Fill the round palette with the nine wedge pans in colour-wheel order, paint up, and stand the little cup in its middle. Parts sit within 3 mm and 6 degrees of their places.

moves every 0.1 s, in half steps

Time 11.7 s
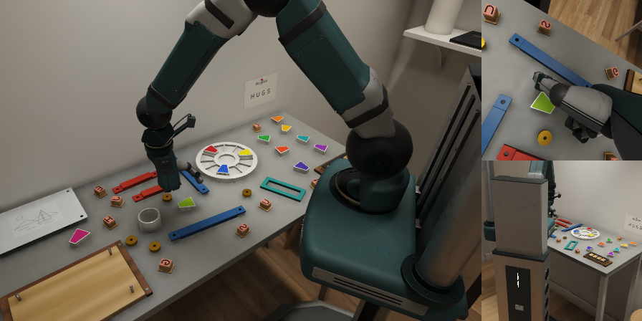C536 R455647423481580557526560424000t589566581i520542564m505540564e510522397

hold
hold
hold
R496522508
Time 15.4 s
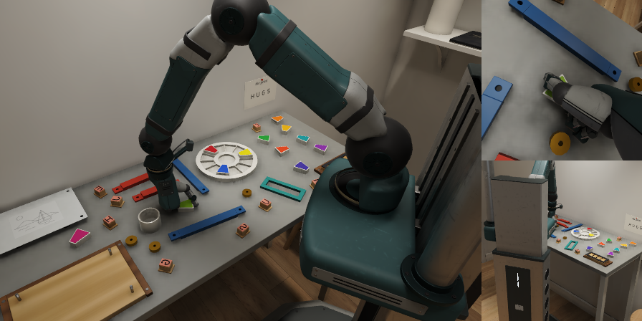C536 R452667427480580557527560425000t579578579i522543563m505540564e499535402

R500478500
R501456502
R507442508
R517444522500504500500
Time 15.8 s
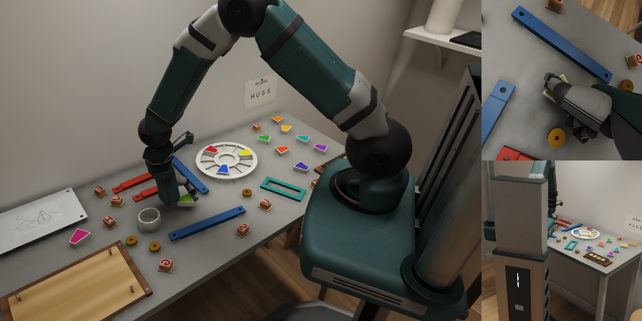C536 R452662427480580557526560425000t578578579i522543563m505540564e503530402

R534458542500508500500
R551474562500514500500
R567488582500518500500
R576496596500520500500
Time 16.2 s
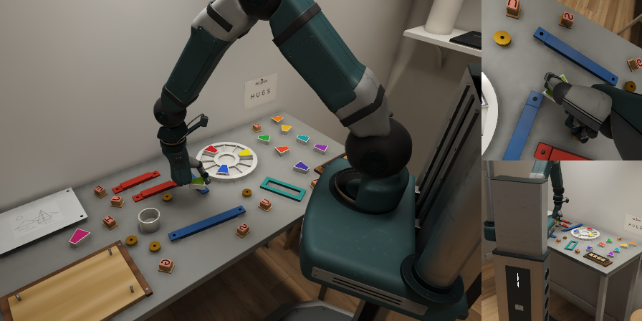C536 R463654440485580558520560423000t578578579i522543563m505540564e510525407

R581500600500522500500
R582500602500522500500
R584500602500522500500
R581500600500522500500
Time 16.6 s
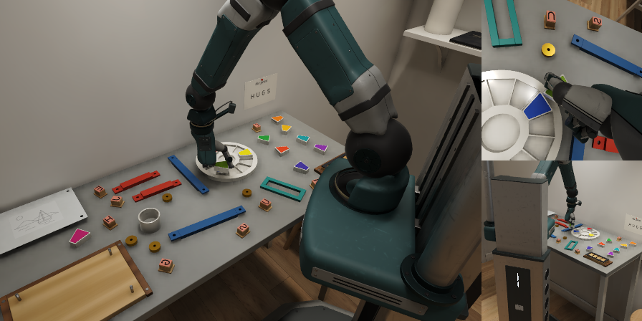C536 R478654458493580560509560421000t578578579i522543563m505540564e519524418

R576504591500522500500
R568508584499520498500
R554516567500514500500
R541522552500510500500
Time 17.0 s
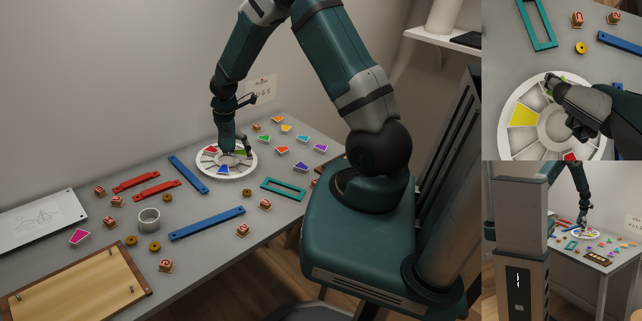C536 R494655478502580560497560420000t578578579i522543563m505540564e525526428

R527522533500508500500
R515518521
R507510508
hold
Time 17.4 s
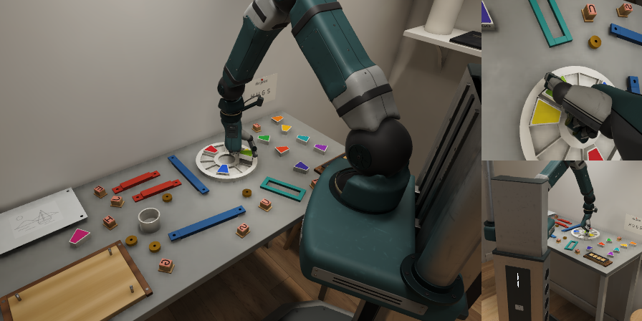C536 R499659483504580560495560420000t578578579i522543563m505540564e526529432

hold
hold
R498510501500498500500
R498518501500494500500
R500520500
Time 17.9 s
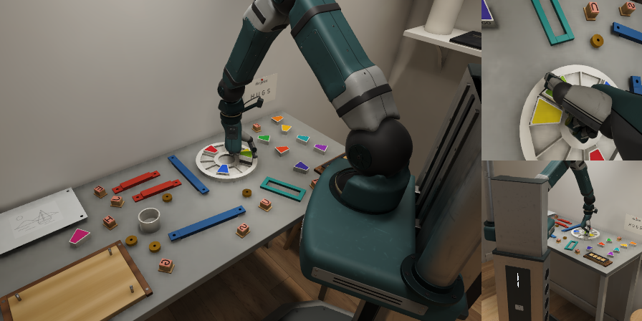C536 R498661483503580560496560420000t578578579i522543563m505540564e525530433

R500516500
R500512500
R500512500
R500510500
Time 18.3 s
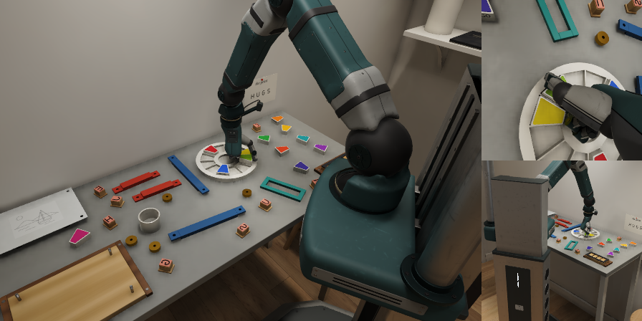C536 R498664483503580560497560420000t578578579i522543563m505540564e524532434

R500508500
hold
hold
Rt509492501
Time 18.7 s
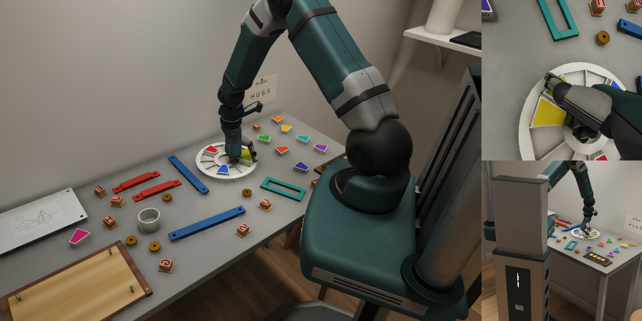C536 R498664483503580560497560420000t578579579i522542562m505540564e524533434

hold
R500504500t509492501
Rt508491501i501500500
Rt504495500i501500500
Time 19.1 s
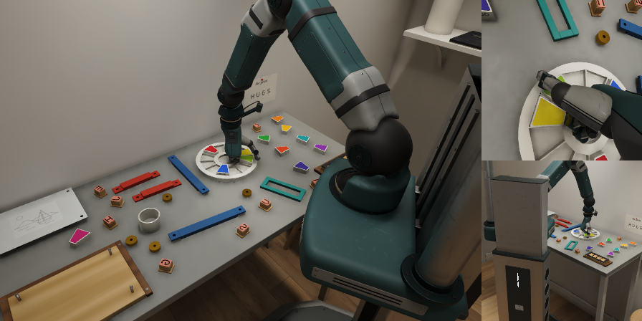C536 R498665483503580560497560420000t589570580i522542562m505540564e524533434

Rt501498500
Rt498501500
Rt498502500
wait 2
R499484503
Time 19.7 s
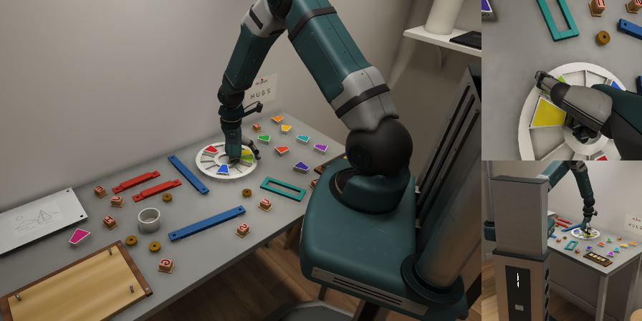C536 R498665483503580560497560420000t589569580i522542561m505540564e524533434

R501466504
R508454512500504500500
R515454527500508500500t502498500
R528466556500514500500t503497500
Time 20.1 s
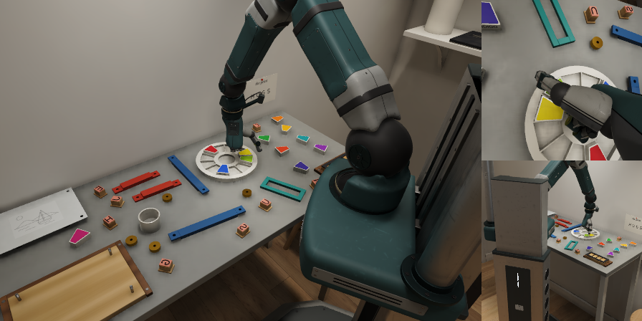C536 R499658484504580560495560420000t589569580i522542562m505540564e527529432

R543480583500520500500
R552492601500524500500t502498499
R553502605500524500500t501498499
R546510588500520500500
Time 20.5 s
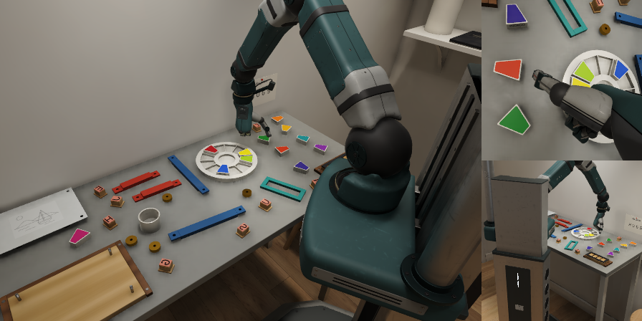C536 R510654504514580558483560422000t592565579i522542562m505540564e533534441

R536514568503516501500
R522512545503510501500
R513510527
R505506511500502500500
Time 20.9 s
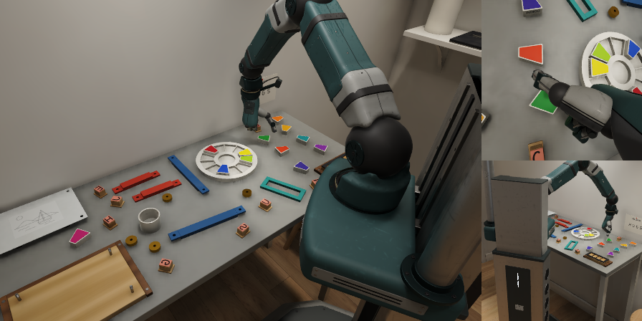C536 R516657515518580557476560424000t592565579i522542562m505540564e536540447

R503502503
hold
hold
R500516508
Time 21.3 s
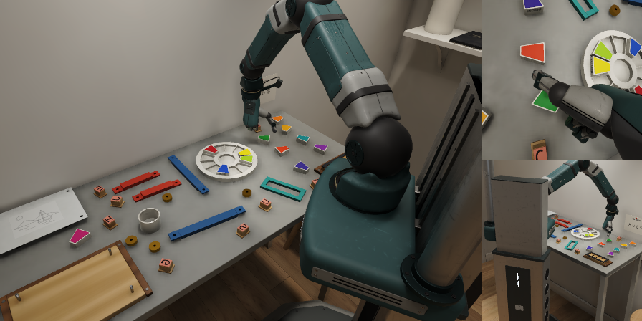C536 R516657516518580557476560424000t592565579i522542562m505540564e536540447

R503532516
R505540515
R503536510
R501528504
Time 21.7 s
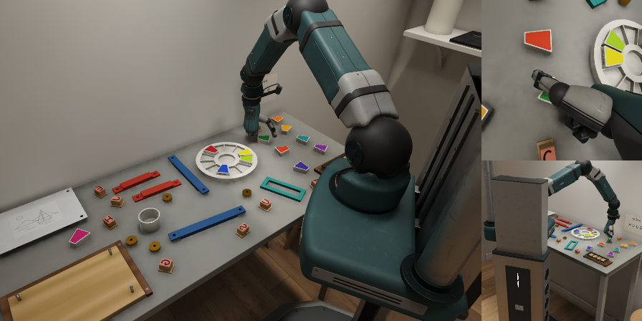C536 R517664518518580557476560424000t592564579i522542562m505540564e536546450

R500522500
R500514500
hold
R499502498
hold
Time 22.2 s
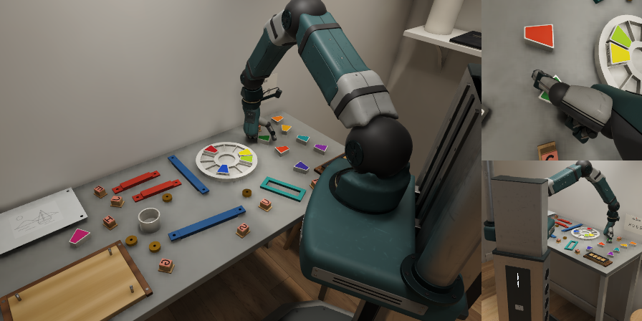C536 R517667518518580557476560424000t592564579i522542562m505540564e535548452

hold
Rm501500500
Rt492506503
Rt490507502
Rt490507502m500500501
Rt490507500
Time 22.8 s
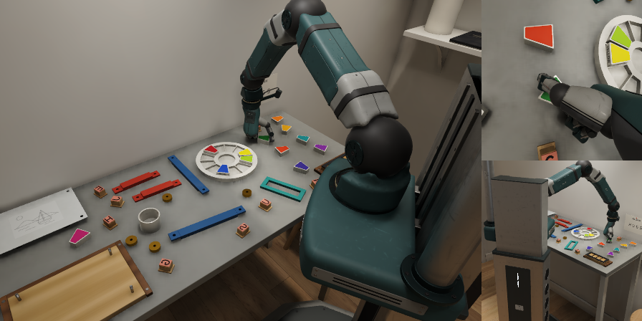C536 R517667518518580557476560424000t583571581i522542562m506540564e535548451

Rt490507500m499501501
Rt491507499
Rt491507499
Rt491507498m499500500
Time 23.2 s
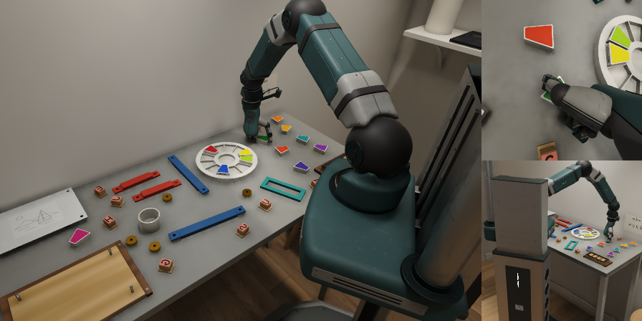C536 R517667518518580557476560424000t579575580i523542562m505541564e535548451

hold
Rt492504500
Rm501499499
hold
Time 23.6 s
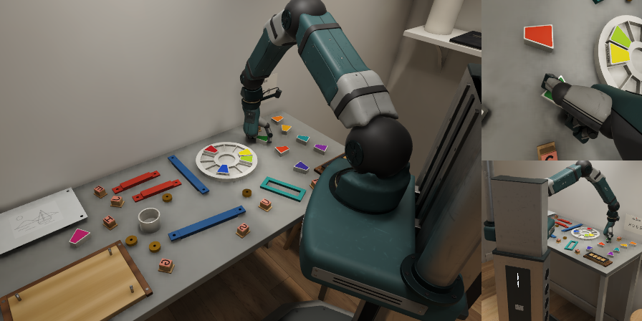C536 R517667518518580557476560424000t577576579i523542562m505540564e535548451

hold
R501478502
R500456500m500500501
R497442490500502500500
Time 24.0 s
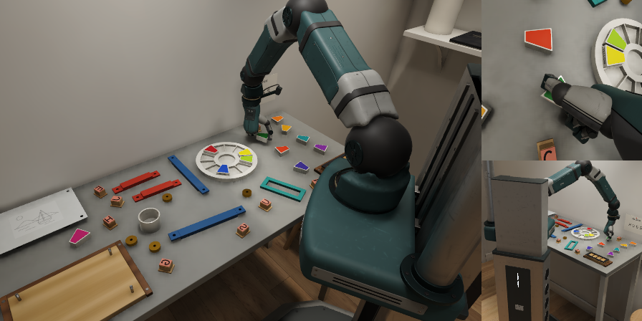C536 R517663518518580557476560424000t577576579i523542562m506540563e536545450

R490444476500506500500
R481456452500512500500
R474472429500516500500
R467486406500522500500
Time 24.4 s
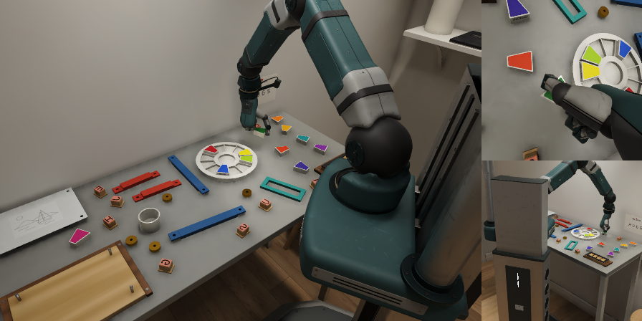C536 R514655511521580556471560426000t577576579i523542562m506540564e535535443

R460496391500524500500
R460504391500522500500
R463508402497520499500
R472516423497516499500
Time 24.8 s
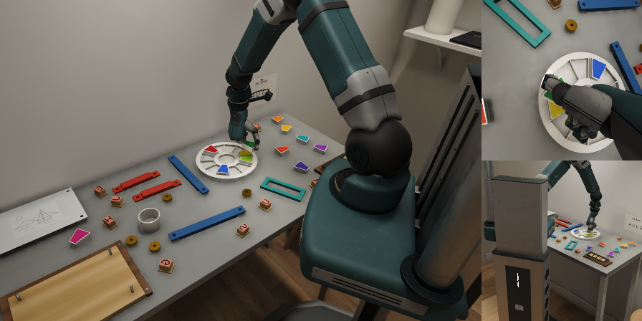C536 R507654490530580553460561431000t577576579i523542562m506540564e530528433

R478522442500510500500
R486522462500506500500
R493518477500504500500
R496512489
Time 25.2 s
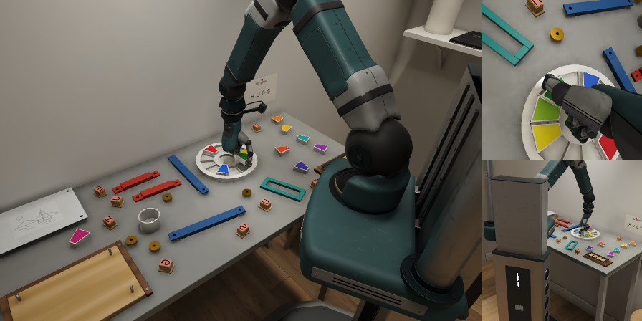C536 R503658478534580550455560434000t577576579i523542562m506540564e526528431

hold
hold
hold
R502508499498502501500
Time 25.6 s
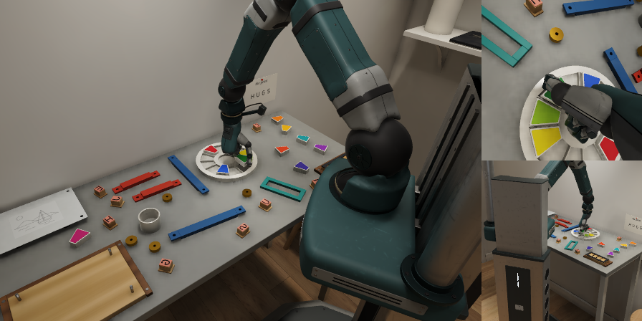C536 R502659478534580550455560434000t578576579i523542562m506540564e526528431

R501516497497504499500
R499520498
R500518500500502500500
R500514500
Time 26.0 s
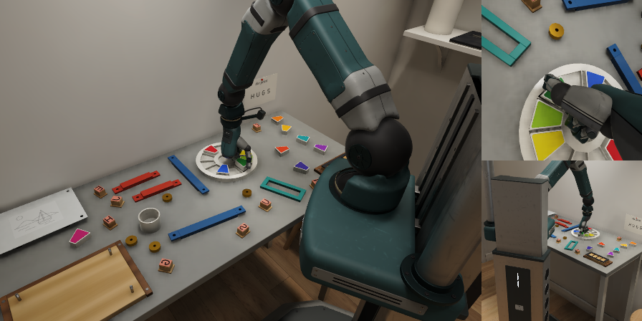C536 R502663477535580549454560435000t578576579i523542562m506540564e525531433

R500510500
R500510500
R502508499
hold
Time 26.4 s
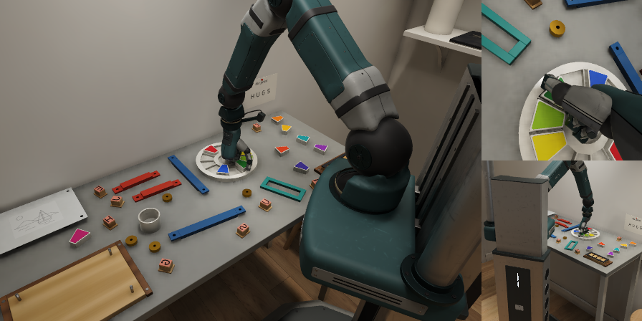C536 R503665477535580549453560435000t577576579i523542562m506540564e524532434

R500504500
hold
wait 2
Rt508493502
Rt508492502
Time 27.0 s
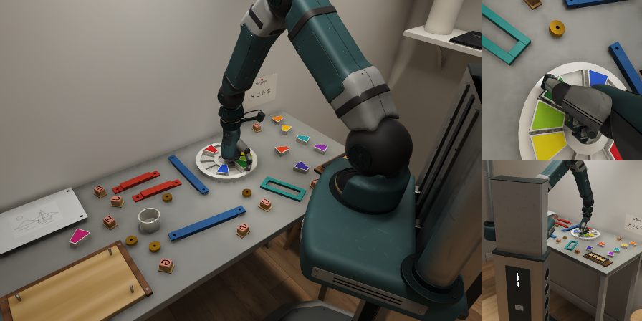C536 R502665477535580548454560435000t577576579i523542561m506540564e524532434

Rt508492502
Rt508492501
Rt508491500
Rt507493500
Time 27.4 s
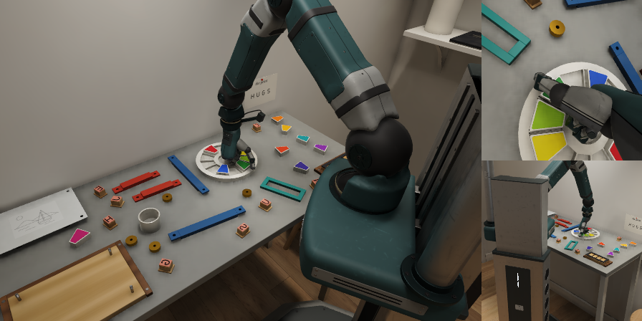C536 R502665477535580549454560435000t589565581i522542561m506540564e524532434

hold
hold
hold
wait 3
R502484499
